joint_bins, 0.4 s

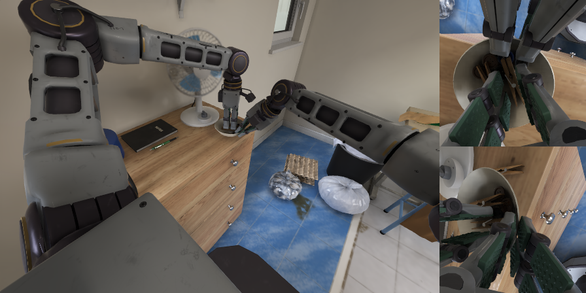R joints 97 -15 -95 52 -63 56 -120, 555 366 81, -2 60 -80, 3 -80 -60, 6. L joints -27 125 22 101 119 -76 -36, 543 421 95, 0 1 -100, -85 -52 -1, 19. Torso joints 309. Camera 90 62 454, 56 52 -64, 68 -74 0

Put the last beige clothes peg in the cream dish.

130 128 127 136 126 124 136 0 107 143 143 90 137 117 95 44 128
